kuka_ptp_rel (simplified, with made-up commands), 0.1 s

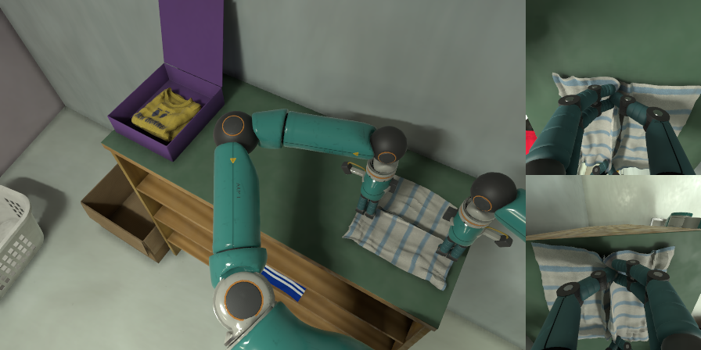R joints 129 48 -77 97 104 -91 -107, 493 -23 881, -1 1 -100, -100 -8 1, 0, tips 0 -5 143, 12 6 144, -12 7 145. L joints 129 73 -83 111 -72 88 70, 479 167 881, -3 -3 -100, 100 8 -3, 0, tips 0 4 142, 12 -5 144, -12 -5 144. Torso joints 323. Base. Camera -26 42 1758, 41 37 -83, 61 -79 -6

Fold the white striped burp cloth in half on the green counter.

R: PTP_REL {A1 0.35, A2 0.09, A3 0.32, A4 -0.19, A5 0.36, A6 -0.50, A7 -0.08}
L: PTP_REL {A1 0.39, A2 0.15, A3 0.30, A4 0.04, A5 0.29, A6 0.41, A7 0.09}
L: GRIP(0.5)
